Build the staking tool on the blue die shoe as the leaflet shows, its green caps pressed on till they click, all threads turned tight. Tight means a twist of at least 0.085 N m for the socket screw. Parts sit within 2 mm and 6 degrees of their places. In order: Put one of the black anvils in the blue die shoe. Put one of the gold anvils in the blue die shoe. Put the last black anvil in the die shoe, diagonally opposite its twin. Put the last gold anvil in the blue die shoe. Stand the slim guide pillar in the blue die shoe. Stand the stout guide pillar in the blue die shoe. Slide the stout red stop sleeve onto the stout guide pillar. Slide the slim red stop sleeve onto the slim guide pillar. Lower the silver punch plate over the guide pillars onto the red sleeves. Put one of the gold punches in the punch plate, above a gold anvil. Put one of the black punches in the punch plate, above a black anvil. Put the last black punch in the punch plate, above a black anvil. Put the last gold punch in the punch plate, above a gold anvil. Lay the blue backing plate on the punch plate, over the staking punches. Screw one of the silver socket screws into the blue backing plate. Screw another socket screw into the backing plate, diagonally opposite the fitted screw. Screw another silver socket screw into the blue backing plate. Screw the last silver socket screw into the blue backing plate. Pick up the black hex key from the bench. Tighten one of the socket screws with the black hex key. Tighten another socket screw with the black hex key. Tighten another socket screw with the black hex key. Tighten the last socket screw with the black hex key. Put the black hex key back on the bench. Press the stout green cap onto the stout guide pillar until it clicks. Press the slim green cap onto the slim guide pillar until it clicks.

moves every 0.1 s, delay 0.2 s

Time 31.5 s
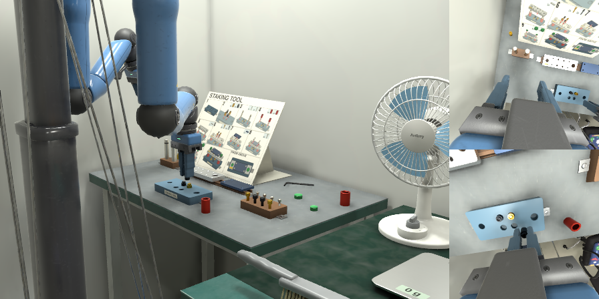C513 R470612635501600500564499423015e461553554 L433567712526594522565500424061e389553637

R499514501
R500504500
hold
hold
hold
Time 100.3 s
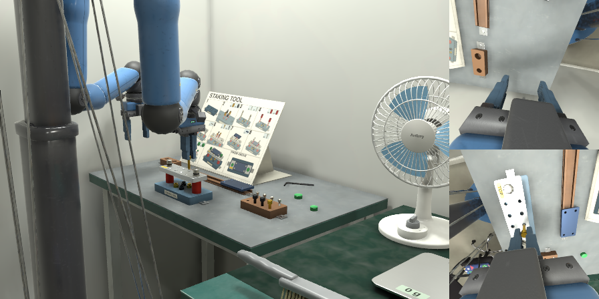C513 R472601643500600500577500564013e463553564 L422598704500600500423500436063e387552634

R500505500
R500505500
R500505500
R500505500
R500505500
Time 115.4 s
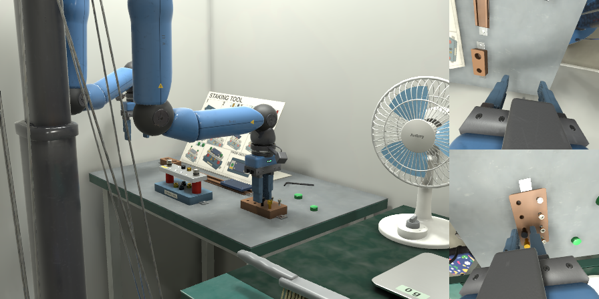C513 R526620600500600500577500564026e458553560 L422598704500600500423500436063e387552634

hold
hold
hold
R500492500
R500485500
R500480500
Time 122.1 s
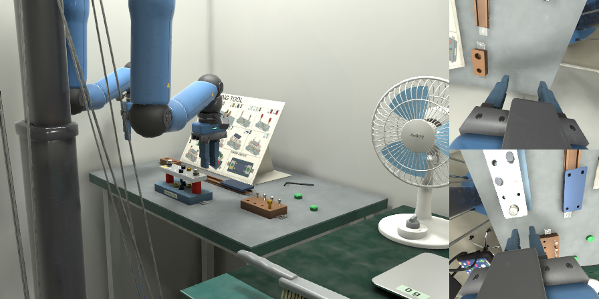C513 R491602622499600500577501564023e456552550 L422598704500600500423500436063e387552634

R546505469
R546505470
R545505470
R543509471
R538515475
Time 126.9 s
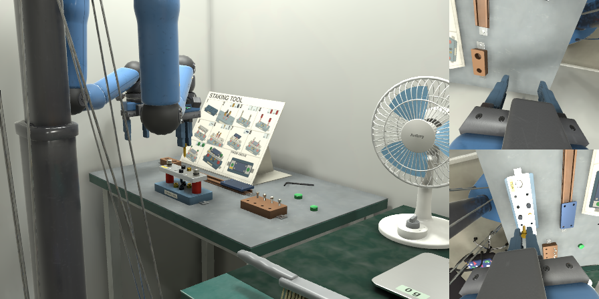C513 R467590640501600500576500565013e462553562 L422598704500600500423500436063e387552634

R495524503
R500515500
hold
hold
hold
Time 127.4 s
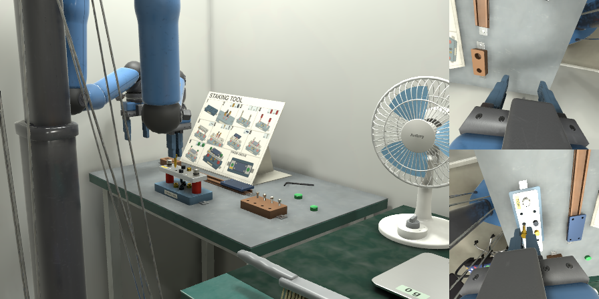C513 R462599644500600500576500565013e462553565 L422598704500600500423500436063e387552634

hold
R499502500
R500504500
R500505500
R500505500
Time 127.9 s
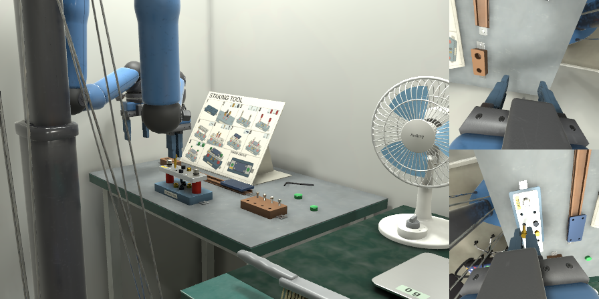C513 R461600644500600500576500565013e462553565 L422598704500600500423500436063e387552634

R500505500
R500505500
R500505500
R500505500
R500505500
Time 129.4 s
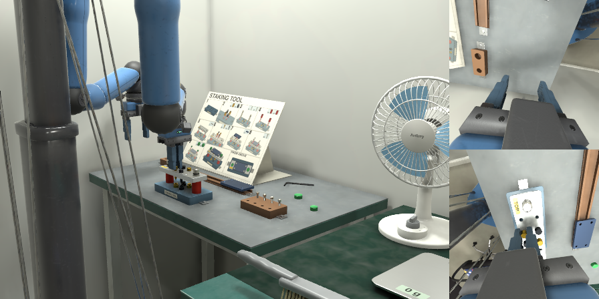C513 R461609644500600500576500565013e462553565 L422598704500600500423500436063e387552634

hold
hold
R500500500500500500510
R500500500500500500505
hold
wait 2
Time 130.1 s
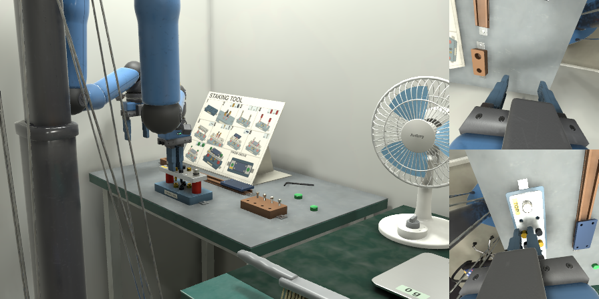C513 R461610644500600500576500565022e462553564 L422598704500600500423500436063e387552634

hold
hold
hold
R500490500
R502480501500500500513
R514479504
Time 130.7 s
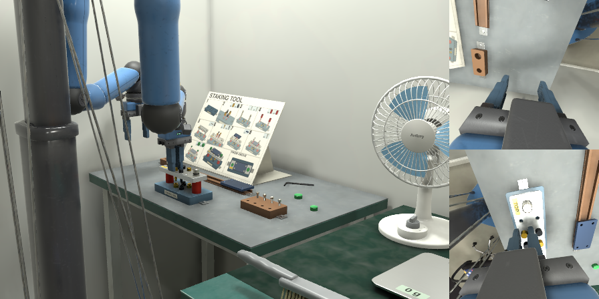C513 R462610644500600500576500565018e462553564 L422598704500600500423500436063e387552634

R528484508500501500532
R541495511
R549505512500500500530
R551510513
R551511513500500499508
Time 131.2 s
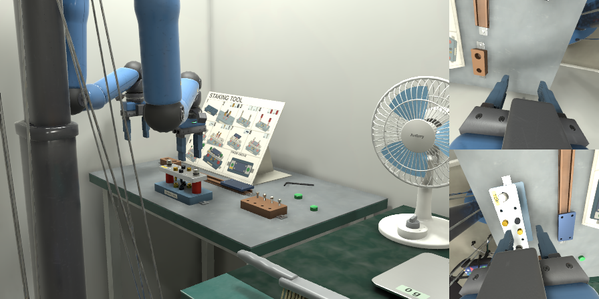C513 R475602648499600500577500564057e463553569 L422598704500600500423500436063e387552634

R551511513
R550512513
R542521511
R532530508
R518531504
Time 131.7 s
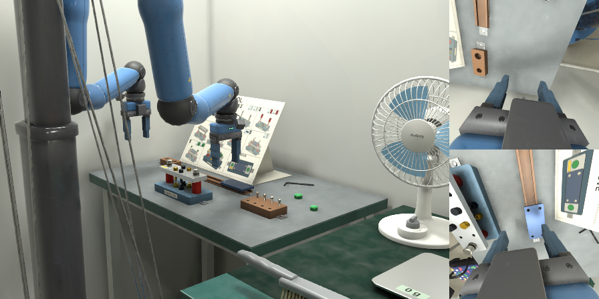C513 R501608654499600500577501564072e470551581 L422598704500600500423500436063e387552634

R505525501
R499515500
hold
hold
hold
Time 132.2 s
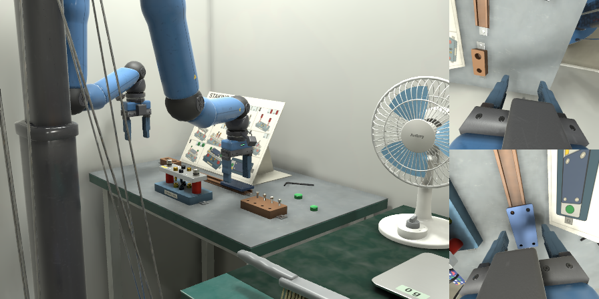C513 R510622657500600500577500564072e474549586 L422598704500600500423500436063e387552634

hold
R500506500
R500511500
R500513499
R500511500
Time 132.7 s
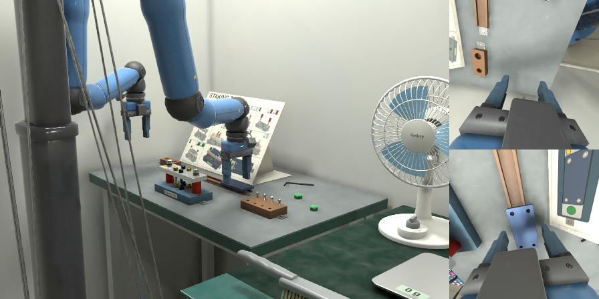C513 R509624657500600500577500564072e474549586 L422598704500600500423500436063e387552634

R500507500
R500502500
hold
R500499499500500500460
R500500500500500500460
R500500500500500500460
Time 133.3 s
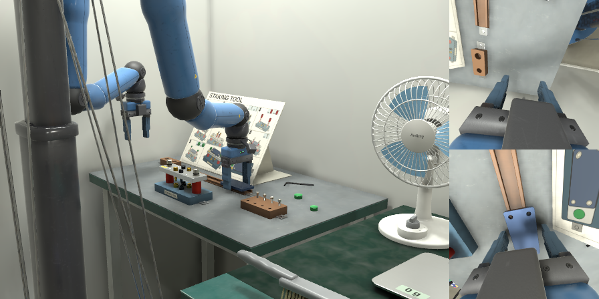C513 R509627657500600500577500564072e475549587 L422598704500600500423500436063e387552634

hold
hold
R500500500500500500460
R500500500500500500490
R500500500500500500490
R500500500500500500490
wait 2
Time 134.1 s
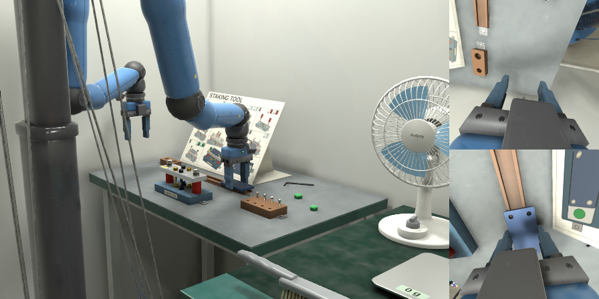C513 R510627657500600500577500564054e475549587 L422598704500600500423500436063e387552634

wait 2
R500490500
R498479500
R492467498
R482461495
R469467490
R459476487
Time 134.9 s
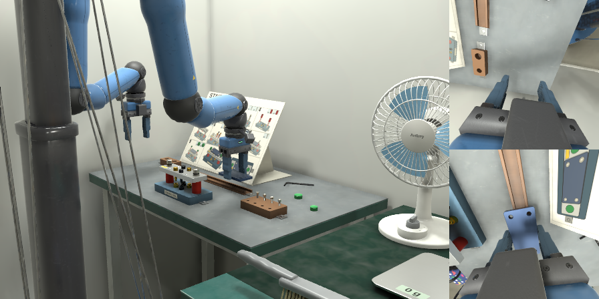C513 R508619656500600500577500564054e473550585 L422598704500600500423500436063e387552634

R455480486
R454481487
R454482486
R455483486
R458489487
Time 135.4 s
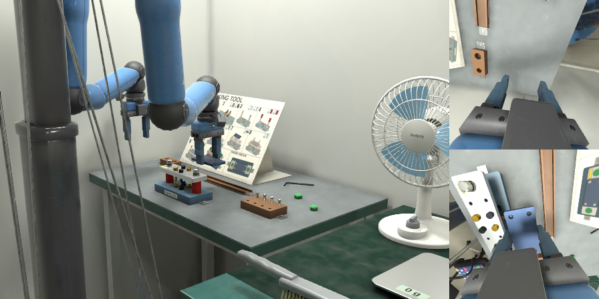C513 R487605650501600500577499564054e465552573 L422598704500600500423500436063e387552634

R463498489
R478509493
R492517498
R499513500
hold
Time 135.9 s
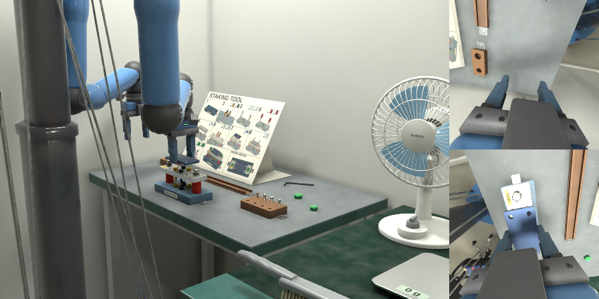C513 R467604644500600500577500564054e462553564 L422598704500600500423500436063e387552634

hold
hold
hold
hold
hold
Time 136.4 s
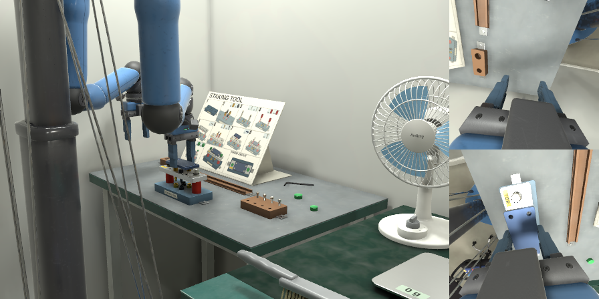C513 R467606644500600500577500564054e462553564 L422598704500600500423500436063e387552634

R500501501
R499502501
R499503500
R500503499
hold
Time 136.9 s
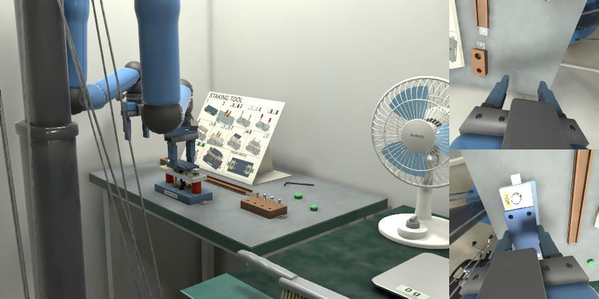C513 R467607644500600500577500564054e462553564 L422598704500600500423500436063e387552634

R500499500
hold
hold
R500500500500500500510
R500500500500500500507
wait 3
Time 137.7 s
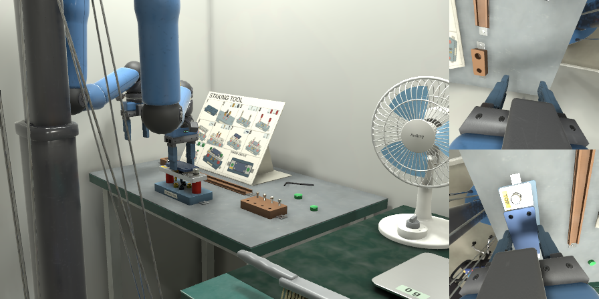C513 R467608644500600500577500564060e462553564 L422598704500600500423500436063e387552634

hold
hold
hold
R499490500
R501480499500500500494
R512478494
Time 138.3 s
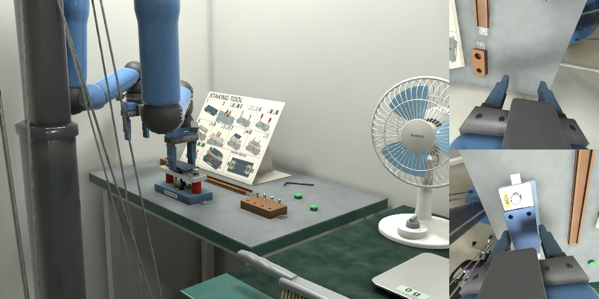C513 R467608644500600500577500564061e462553564 L422598704500600500423500436063e387552634

R525482488500500500483
R537493483
R545503480500500500472
R548507478
R548508478499500499488
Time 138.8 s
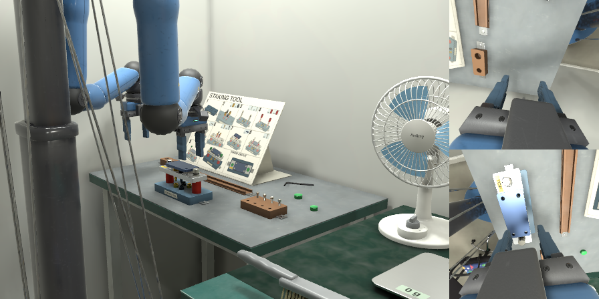C513 R477600639500600500577500564048e462553561 L422598704500600500423500436063e387552634

R547509479
R547509479500500499500
R548509478
R548509479
R544513480
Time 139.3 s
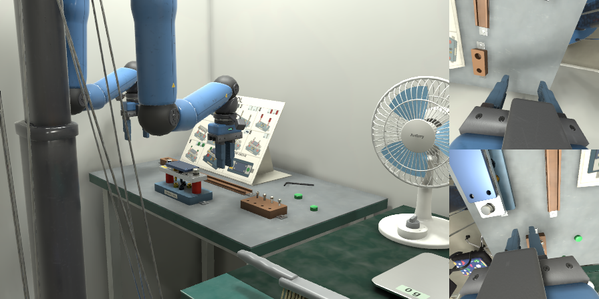C513 R503604627499600500577500564022e461553560 L422598704500600500423500436063e387552634

R539518483
R523522490
R508522497
R501514499
R499505500
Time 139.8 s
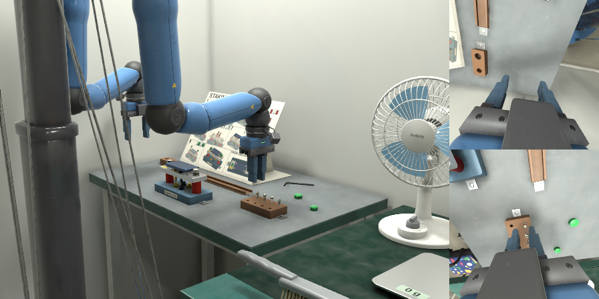C513 R523611618499600500577500564022e464553564 L422598704500600500423500436063e387552634

hold
hold
hold
R500504500
R500508500
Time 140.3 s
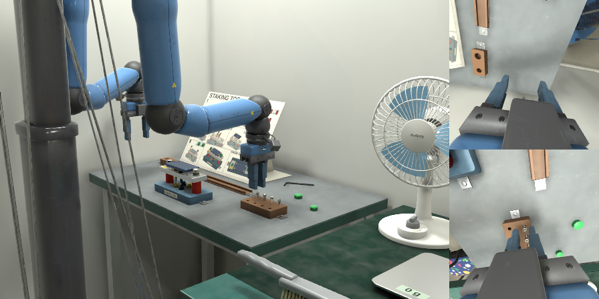C513 R524616618500600500577500564022e464553564 L422598704500600500423500436063e387552634

R500510499
R500509499
R500505500
hold
hold
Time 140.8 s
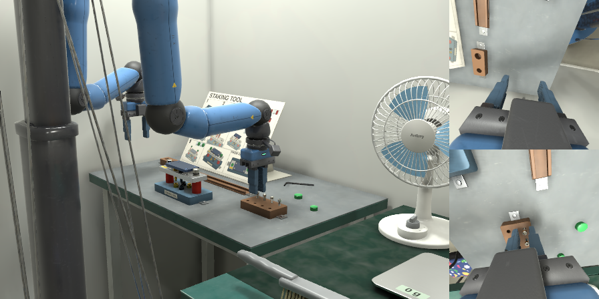C513 R524620618500600500577500564022e465553564 L422598704500600500423500436063e387552634

R500500500500500500478
hold
hold
hold
hold
hold
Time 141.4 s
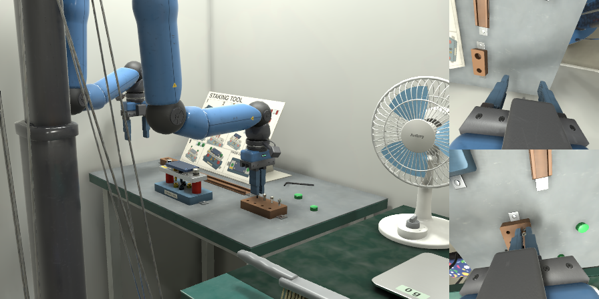C513 R524621618500600500577500564009e465553564 L422598704500600500423500436063e387552634

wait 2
R500492500
R500484500
R498476500
R493471503500497500500
R479475510500484500500
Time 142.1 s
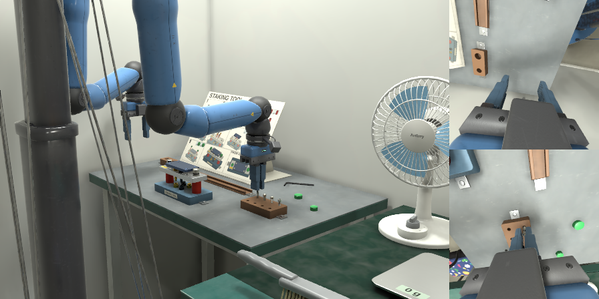C513 R524616618500600500577500564009e464553564 L422598704500600500423500436063e387552634

R465481517499471500500
R457485520499465501500
R454486521500464501500
R454486521501464501500
R454486521500464501500
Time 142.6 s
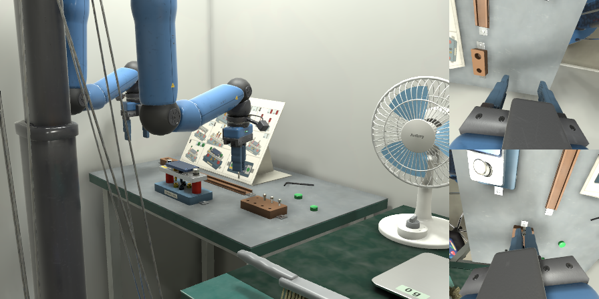C513 R508604625501600499542500591009e462553561 L422598704500600500423500436063e387552634

R454487521500464501500
R454487522500464501500
R454486522500464501500
R454486522500464501500
R454486522500464501500
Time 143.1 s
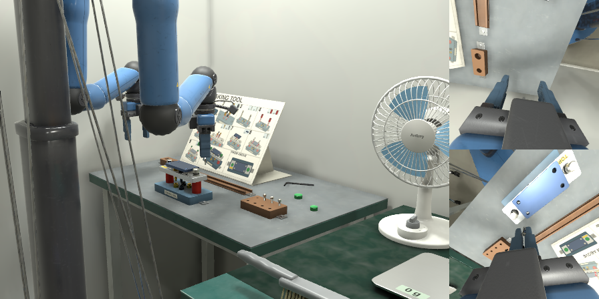C513 R485597636501600500482500598009e462553561 L422598704500600500423500436063e387552634

R455488521500465501500
R461495519500469501500
R469504515500476501500
R482514509500486501500
R494519503
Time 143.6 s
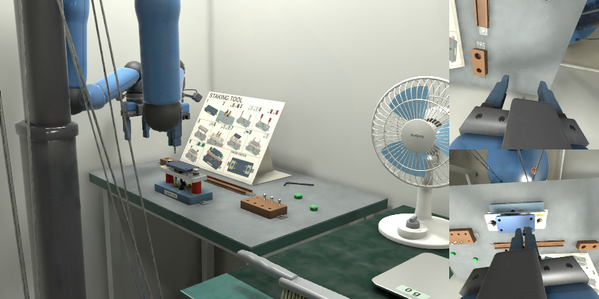C513 R460592648501600500423501564009e462553570 L422598704500600500423500436063e387552634

R500513500
hold
hold
R500500500
hold
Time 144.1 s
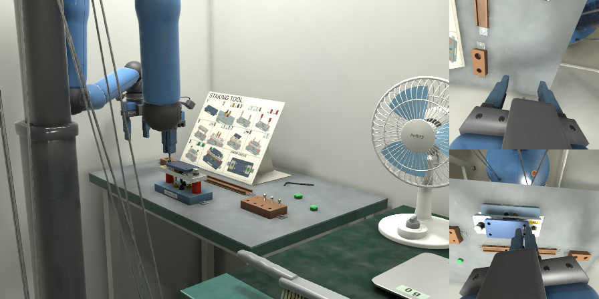C513 R457597649500600500418500558009e462553571 L422598704500600500423500436063e387552634

hold
R500500500
R500502500
R500504501
R499505501
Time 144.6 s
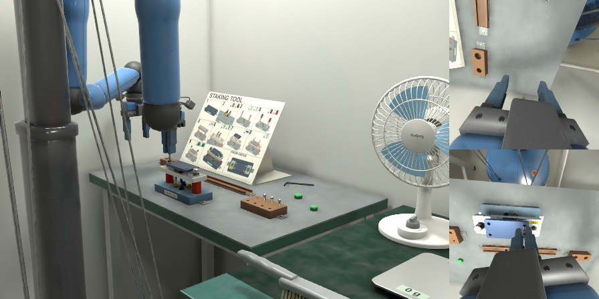C513 R457598649500600500418500558009e462553571 L422598704500600500423500436063e387552634

R499505500
R500506500
R500506500
R500505500
R500505500
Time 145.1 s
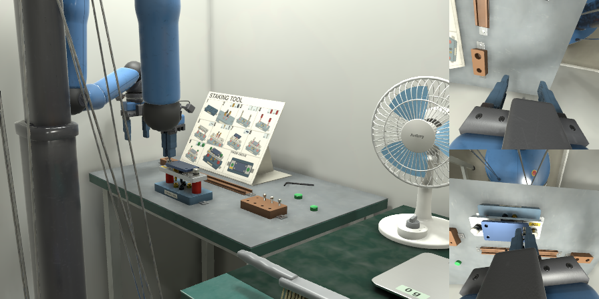C513 R457600650500600500418500558009e462553571 L422598704500600500423500436063e387552634

R500505500
R500505499
R500505500
R500505500
R500503500
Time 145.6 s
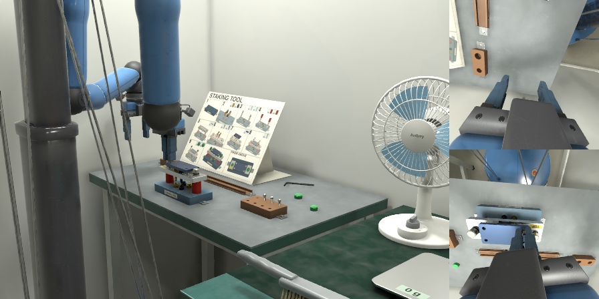C513 R457604649500600500418500558009e462553570 L422598704500600500423500436063e387552634

hold
hold
R500501500501523500500
R500500500501546500500
R500500500500554500500
R500500500500554500500
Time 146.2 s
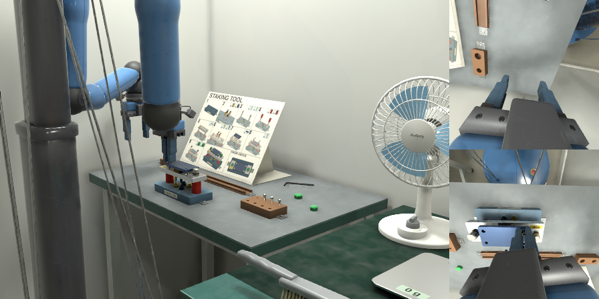C513 R457605650500600500427500569009e462553570 L422598704500600500423500436063e387552634

R500500500500554500500
R500500500500555500500
R500500500500554500500
R500500500500554500500
R500500500500554500500
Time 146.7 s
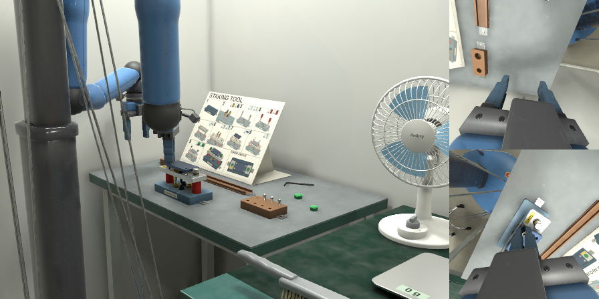C513 R457605650500600500522500598009e462553570 L422598704500600500423500436063e387552634

R500500500500554500500
R500500500500554500500
R500500500500554500500
R500500500500554500500
R500500500500555500500
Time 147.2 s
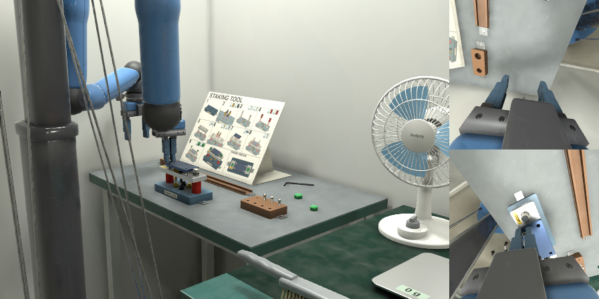C513 R457605650500600500595500532009e462553570 L422598704500600500423500436063e387552634

R500500500500555500500
R500500500500554500500
R500500500500554500500
R500500500500554500500
R500500500500554500500
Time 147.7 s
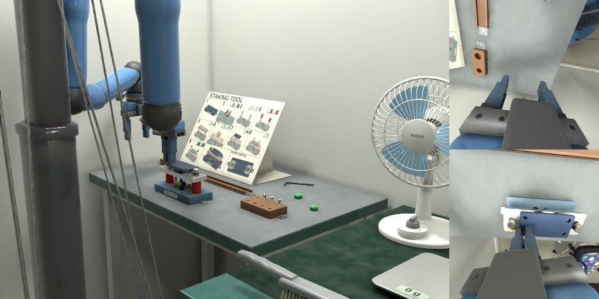C513 R457605650500600500575500434009e462553570 L422598704500600500423500436063e387552634

R500500500500554500500
R500500500500554500500
R500500500500555500500
R500500500500555500500
R500500500500554500500
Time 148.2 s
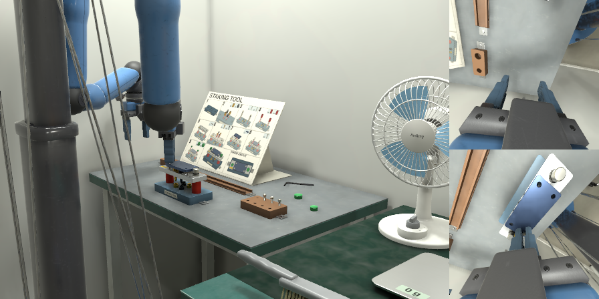C513 R457605650500600500482500402009e462553570 L422598704500600500423500436063e387552634

R500500500500554500500
R500500500500551500510
R500500500500532500505
R500500500500511500500
hold
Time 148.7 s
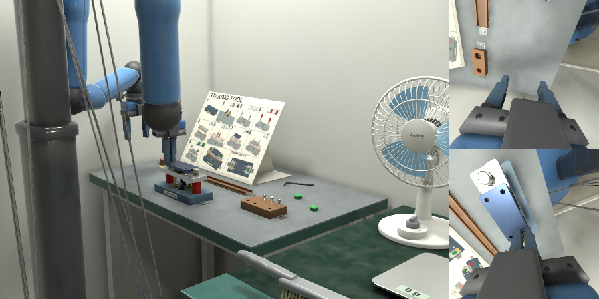C513 R457605650500600500407500464009e462553570 L422598704500600500423500436063e387552634

hold
hold
R499500500500496500500
R500500500500477500500
R500500500500456500500
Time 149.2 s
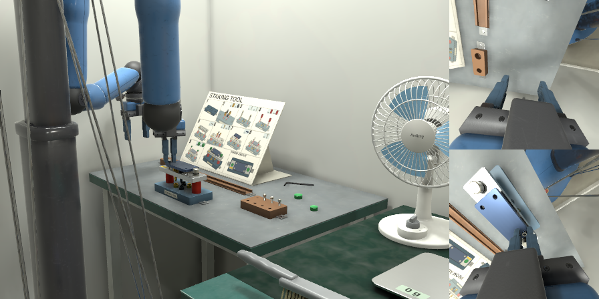C513 R457605650500600500404500473014e462553570 L422598704500600500423500436063e387552634

R500500500500447500500
R500500500500445500500
R500499500500445500500
R500499500500445500500
R500500500500445500500
